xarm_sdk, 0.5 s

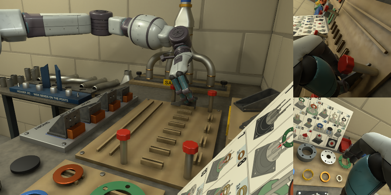R 774 -60 322, 0 0 -100, 100 -1 0, 119, tips 21 -14 152, 30 130 154, 6 130 155. L 766 660 40, 47 9 -88, -33 94 -8, 0, tips 22 -48 153, 30 -66 154, 6 -68 154. Base. Camera 1164 32 295, -66 68 -33, 71 70 2
right.set_servo_cartesian([774.1, -59.9, 321.8, -179.9, -0.1, 89.3])
right.set_gripper_position(850)
right.move_thumb(21.3, -13.6, 151.9)
right.move_index(29.9, 129.6, 153.6)
right.move_middle(5.7, 130.3, 154.5)
left.set_servo_cartesian([766.4, 660.4, 40.3, -174.6, 28.0, -157.9])
left.set_gripper_position(0)
left.move_thumb(21.8, -47.6, 152.7)
left.move_index(29.9, -66.5, 154.5)
left.move_middle(6.0, -67.5, 153.9)
base.move(0.0, 0.0, 0.0)

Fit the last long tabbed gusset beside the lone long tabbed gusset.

right.set_servo_cartesian([774.0, -59.9, 321.8, -179.9, -0.1, 89.3])
left.set_servo_cartesian([769.5, 653.8, 73.3, -174.6, 28.0, -157.9])
left.move_thumb(24.1, -69.3, 143.7)
left.move_index(29.5, -51.3, 148.3)
left.move_middle(6.1, -59.5, 149.9)
base.move(0.1, 0.1, 0.0)
